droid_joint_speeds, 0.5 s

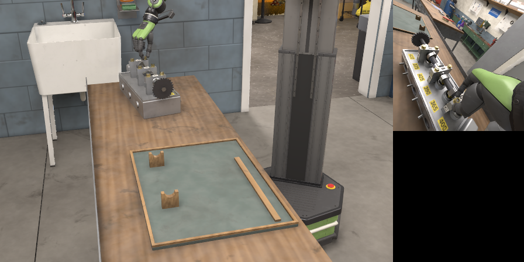R joints -55 97 77 2 112, 385 -616 1018, 1 0 -100, 95 -31 0, 7, tips 15 32 124, 17 64 125, 7 45 70, -11 41 61. Torso joints 889. Base. Camera 2096 212 1562, -85 -30 -43, -33 94 -1

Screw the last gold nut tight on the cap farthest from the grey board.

[0.00, 0.00, 0.00, 0.00, 0.00, 1.00, 0.000, 0.023, -0.001, 0.004, -0.024, -0.003, 0.000, 0.000, 0.000, 0.000, 0.000, 0.000, 0.000, 0.000, 0.000, 0.000]
